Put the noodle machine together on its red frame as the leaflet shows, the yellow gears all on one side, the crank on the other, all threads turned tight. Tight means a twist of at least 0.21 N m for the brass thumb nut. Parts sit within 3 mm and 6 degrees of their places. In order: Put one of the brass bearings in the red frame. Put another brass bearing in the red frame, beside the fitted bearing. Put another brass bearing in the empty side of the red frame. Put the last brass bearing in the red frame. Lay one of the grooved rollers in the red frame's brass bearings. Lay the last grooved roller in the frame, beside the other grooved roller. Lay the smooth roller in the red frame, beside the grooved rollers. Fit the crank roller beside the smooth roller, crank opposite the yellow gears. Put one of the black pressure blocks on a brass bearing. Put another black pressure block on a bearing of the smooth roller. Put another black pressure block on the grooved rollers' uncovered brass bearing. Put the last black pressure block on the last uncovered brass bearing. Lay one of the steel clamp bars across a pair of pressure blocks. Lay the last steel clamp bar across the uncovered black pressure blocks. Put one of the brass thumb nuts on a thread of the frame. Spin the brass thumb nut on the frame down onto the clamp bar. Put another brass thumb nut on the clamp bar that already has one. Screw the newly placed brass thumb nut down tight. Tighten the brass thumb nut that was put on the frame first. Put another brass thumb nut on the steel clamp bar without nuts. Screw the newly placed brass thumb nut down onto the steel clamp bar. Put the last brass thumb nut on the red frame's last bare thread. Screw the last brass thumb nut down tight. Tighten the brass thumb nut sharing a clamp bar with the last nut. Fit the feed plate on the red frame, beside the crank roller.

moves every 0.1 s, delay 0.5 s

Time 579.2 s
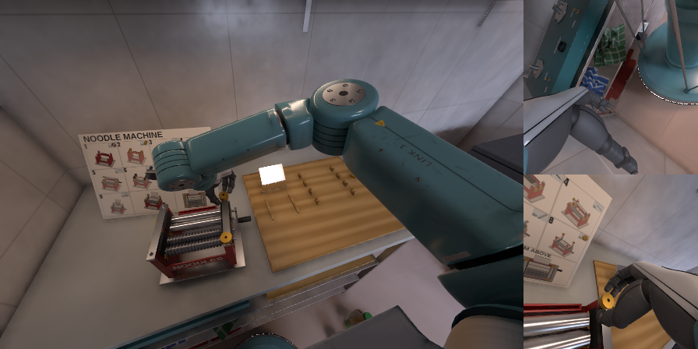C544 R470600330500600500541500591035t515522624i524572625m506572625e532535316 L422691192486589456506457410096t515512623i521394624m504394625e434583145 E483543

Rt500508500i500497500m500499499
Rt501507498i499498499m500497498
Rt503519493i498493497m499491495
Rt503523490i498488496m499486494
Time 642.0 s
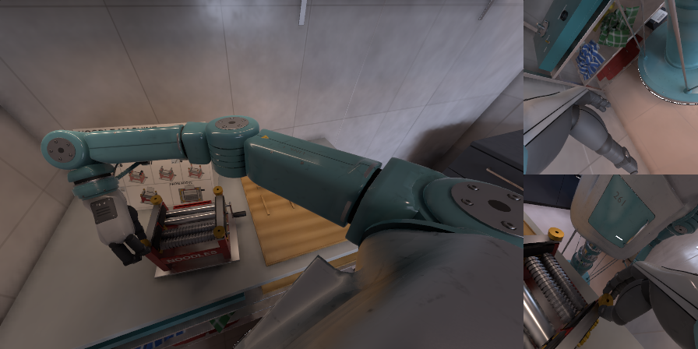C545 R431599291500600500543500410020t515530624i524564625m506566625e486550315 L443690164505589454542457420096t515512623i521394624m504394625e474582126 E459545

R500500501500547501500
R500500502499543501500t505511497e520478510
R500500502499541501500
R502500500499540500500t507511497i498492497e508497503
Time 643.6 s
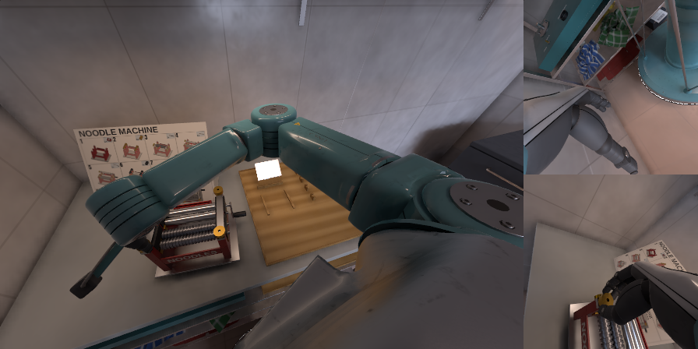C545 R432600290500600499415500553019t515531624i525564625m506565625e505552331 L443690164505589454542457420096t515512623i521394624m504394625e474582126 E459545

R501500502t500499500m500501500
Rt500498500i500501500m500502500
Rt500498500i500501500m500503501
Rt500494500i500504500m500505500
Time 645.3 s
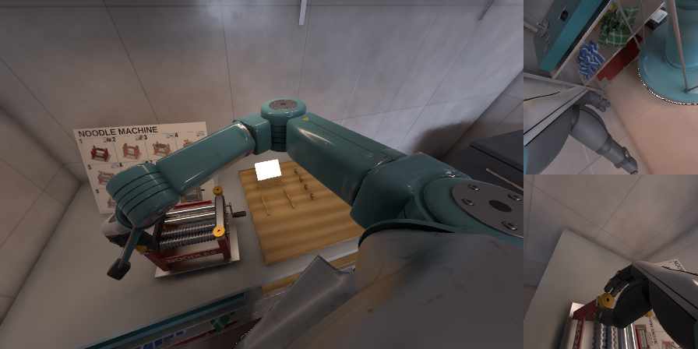C545 R432600290500600501401500516035t515522624i524572625m507572625e511550335 L443690164505589454542457420096t515512623i521394624m504394625e474582125 E459545

R499499500500486501500t500511500i500488500m500489500
R500500500500496500500t500511500i500488500m500489500
R501500500i500497500
Rt500503499i499498499m499500499
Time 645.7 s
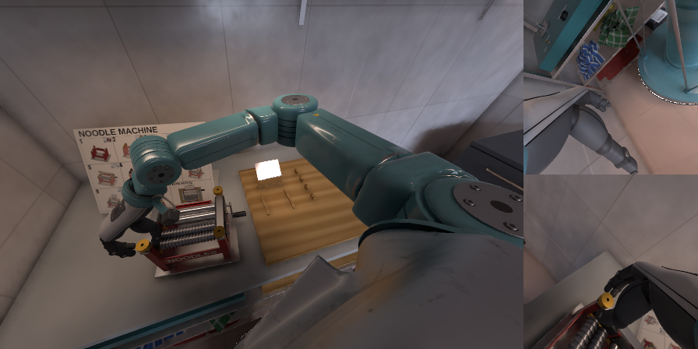C545 R432600291501600500408501460035t515522624i524572625m507572625e516549337 L443690164505589454542457420096t515512623i521394624m504394625e474582125 E459545

Rt501509497i499496498m499497498
Rt502513495i498493497m499495496
R500500500500501500500m500494497
R500500500500513500500t501514496i499490497m500492497
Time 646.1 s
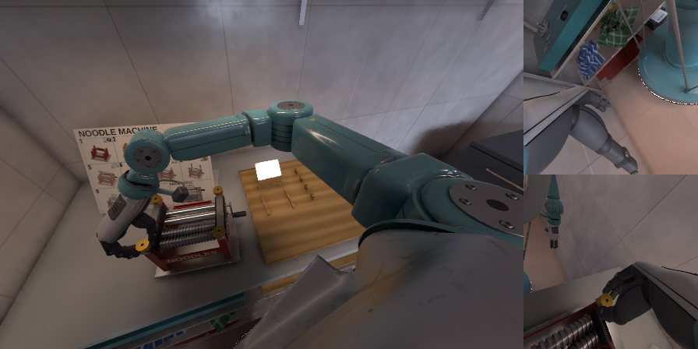C545 R431599291499600500429499430021t515528625i524564626m507565626e514551336 L443690164505589454542457420096t515512623i521394624m504394625e474582126 E459545

R500500500500530500500m500492498
R501500500501540499500i499491498e507492504
R501500501500543500500t503513496i498493498
R500501502500544500500
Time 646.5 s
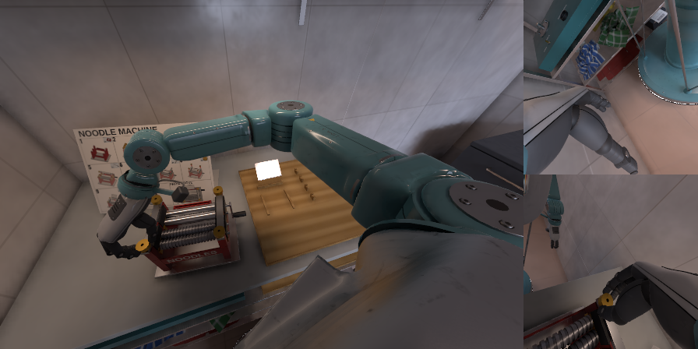C545 R432600291500600500429500430020t515530624i524565625m506565625e514551336 L443690164505589454542457420096t515512623i521394624m504394625e474582126 E459545

R500500503500546500500t507512497m499488496
R499500503501548500500
R499500504501549500500
R500500504501549500500t510513497e467502480
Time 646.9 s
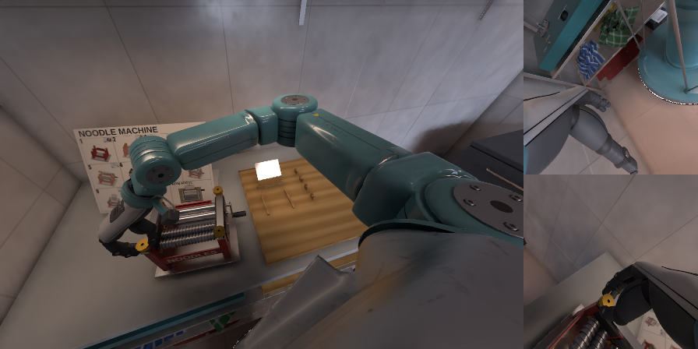C545 R432599290501600500406501466019t512531623i524561625m507566626e516549337 L443690164505589454542457420096t515512623i521394624m504394625e474582126 E459545

R501500505501550500500t505511497m500487495e465502476
R502500503501542500500
R503500502501523499500
R503500502501508499500
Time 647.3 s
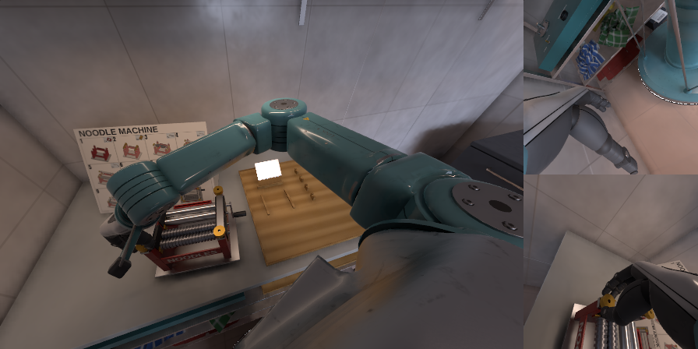C545 R432599289500600499405500531018t511531623i525561625m506567626e510550334 L443690164505589454542457420096t515512623i521394624m504394625e474582126 E459545

hold
hold
Rt505508498i499497499m499493497
Rt501501500i500499500m500499500
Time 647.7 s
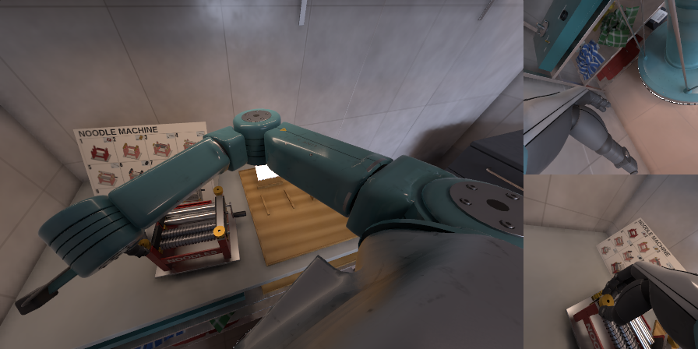C545 R431599290499600499438500578019t514530624i524562625m507566626e497552325 L443690164505589454542457420096t515512623i521394624m504394625e474582126 E459545

Rt500499500i500501500m500501500
Rt500498500i499502500m500501500
Rt500498500m500502500
Rt500498500i499501500m500503500
Rt501494500i499506500m500505500
Rt502495500i499507499m500504499
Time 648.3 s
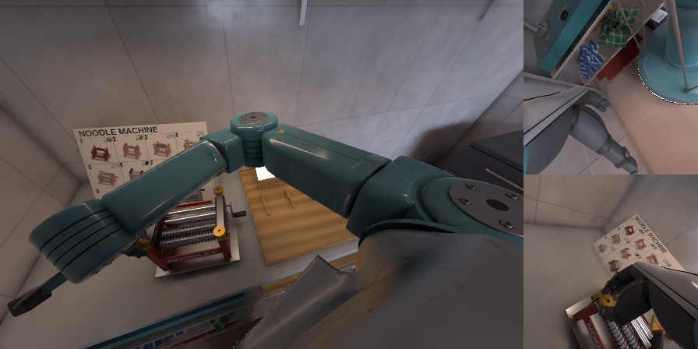C545 R431599290499600500442500582020t513530624i526562625m507567626e496552324 L443690164505589454542457420096t515512623i521394624m504394625e474582126 E459545

Rm500502499
Ri500502500
R499500500500494500500t501499500
R500500500500477500500
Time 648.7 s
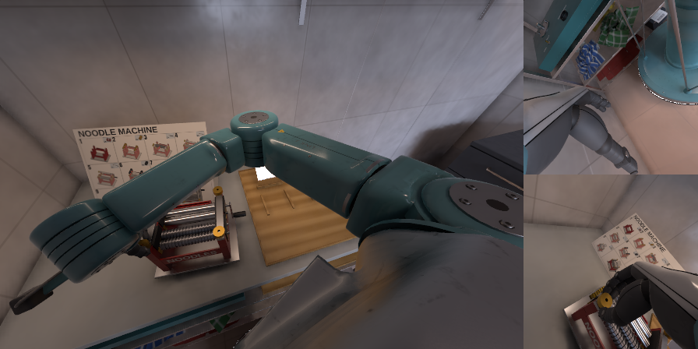C545 R432599290500600500443500582025t512527624i525566625m507569626e496552324 L443690164505589454542457421096t515512623i521394624m504394625e474582125 E459545

R500500501500463500500
R501500501500458500500e532493522
R501500501500457500500
R500500500500456500500
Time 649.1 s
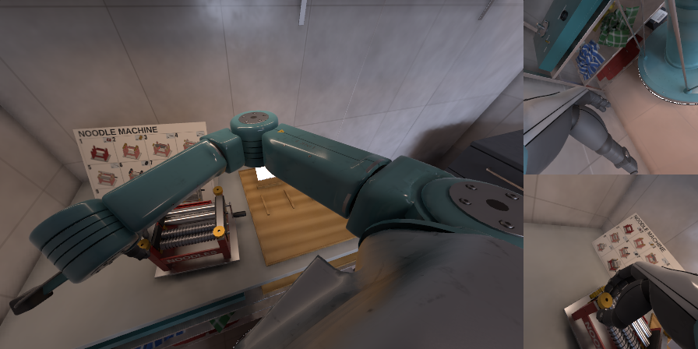C545 R432599290500600500443500582035t514523624i524572625m507572625e495552324 L443690164505589454542457420096t515512623i521394624m504394625e474582125 E459545

R500500500499463501500t500504500i500496500m500496500
R499499501499480501500t500509500i500491500m500490500
Rt500511500i500489500m500488500
R500500500500499500500t500510500i499489500m500489500
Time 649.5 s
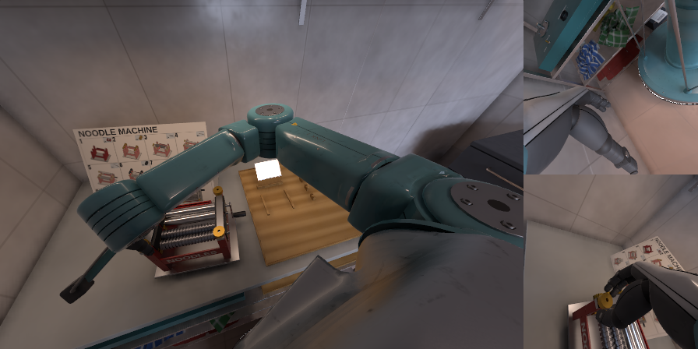C545 R432600290500600500413500549035t515522624i524572625m507572625e505551331 L443690164505589454542457421096t515512623i521394624m504394625e474582125 E459545

Rt500501500i499499500m499499499
Rt502514495i498494497m499494496
R501501500t503525490i498488495m499488493
Rt503528488i498484494m499486493
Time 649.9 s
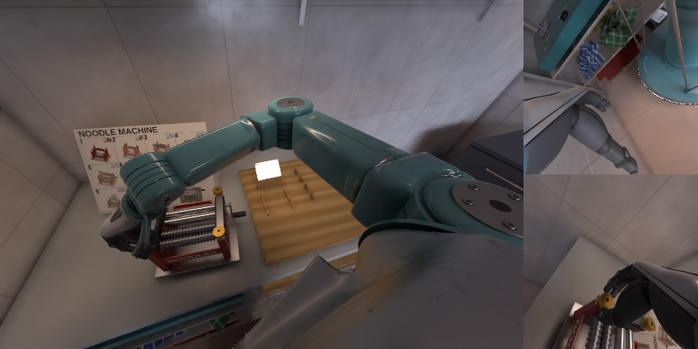C545 R432600291500600500400500502027t515526624i524568625m507568625e514550336 L443690164505589454542457420096t515512623i521394624m504394625e473582125 E459545

R500500499500507500500t503529488i497482494m499484493
R500500498500523500500e487499494
R499500497500536500500
R499500498500541500500t507528488
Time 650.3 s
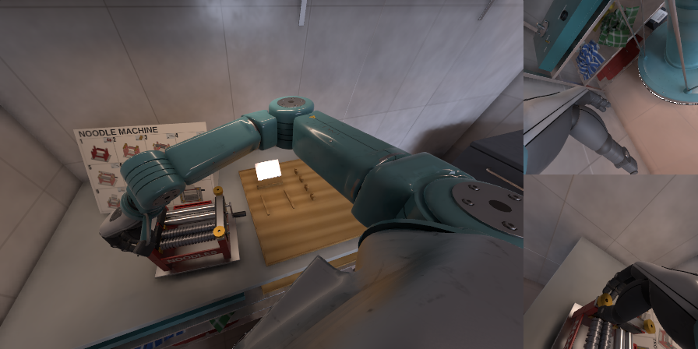C545 R432600291499600500400499501020t515530624i524566626m506564626e514550336 L443690164505589454542457420096t515512623i521394624m504394625e474582126 E459545

R498500498500543500500e467503480
R498500499500543500500t514529488i498487495m499482492
R498499499500537499500t518529488
R499499499500521499500
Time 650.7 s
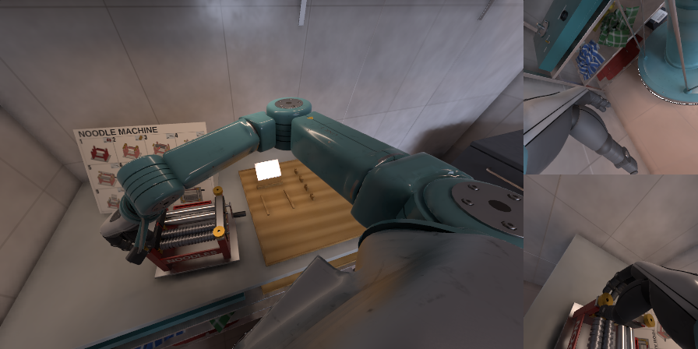C545 R432600290500600500401500516017t512532624i524564625m506563625e512550335 L443690164505589454542457421096t515512623i521394624m504394625e474582125 E459545

Rt522529488
hold
R498499498500501500500t523528488i496488495
Rt514518495i497492498m500490496
